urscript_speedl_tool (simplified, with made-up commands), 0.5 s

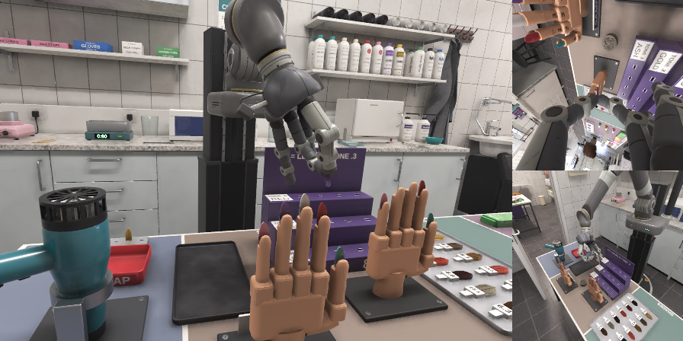R 123 96 491, 48 85 -19, -23 34 91, 0, tips 0 -11 175, 30 100 174, 0 9 177, -30 95 176. Camera 342, 1 22 97, 100 -5 0

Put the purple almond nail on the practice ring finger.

speedl(in_tool([-0.184, -0.091, 0.070, -0.51, 0.02, 0.23]), a=5)
rq_move(254)
set_thumb([0.000, 0.000, 0.000])
set_index([0.000, 0.000, 0.000])
set_middle([0.000, 0.000, 0.000])
set_ring([0.000, 0.000, 0.000])
